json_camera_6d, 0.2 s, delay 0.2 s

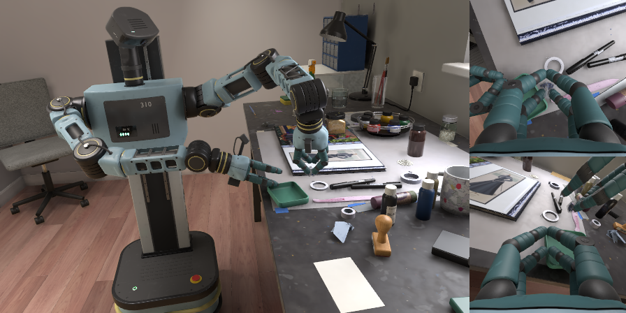R 112 57 955, 96 26 13, 12 8 -99, 0, tips 19 -8 130, 19 7 130, -19 8 131, -19 -8 130. L 204 20 906, 20 69 70, 94 6 -32, 0, tips 19 3 132, 19 -8 133, -19 -9 133, -19 8 132. Camera 457, -7 -92 -38
{"right": {"position": [0.112, 0.057, 0.955], "rotation": [0.272, -0.961, -0.044, 0.117, 0.079, -0.990], "gripper": 0.000, "thumb": [0.019, -0.008, 0.130], "index": [0.019, 0.007, 0.130], "middle": [-0.019, 0.008, 0.131], "ring": [-0.019, -0.008, 0.130]}, "left": {"position": [0.204, 0.020, 0.906], "rotation": [0.265, -0.722, 0.639, 0.944, 0.059, -0.325], "gripper": 0.000, "thumb": [0.019, 0.003, 0.132], "index": [0.019, -0.008, 0.133], "middle": [-0.019, -0.009, 0.133], "ring": [-0.019, 0.008, 0.132]}}

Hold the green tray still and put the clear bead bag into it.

{"right": {"position": [0.112, 0.057, 0.955], "rotation": [0.272, -0.961, -0.044, 0.117, 0.079, -0.990], "gripper": 0.000, "thumb": [0.019, -0.007, 0.130], "index": [0.019, 0.006, 0.130], "middle": [-0.019, 0.006, 0.130], "ring": [-0.019, -0.006, 0.130]}, "left": {"position": [0.144, 0.063, 0.895], "rotation": [0.134, -0.737, 0.662, 0.982, 0.009, -0.190], "gripper": 0.000, "thumb": [0.019, -0.004, 0.129], "index": [0.019, 0.002, 0.128], "middle": [-0.019, 0.001, 0.128], "ring": [-0.019, -0.002, 0.128]}}
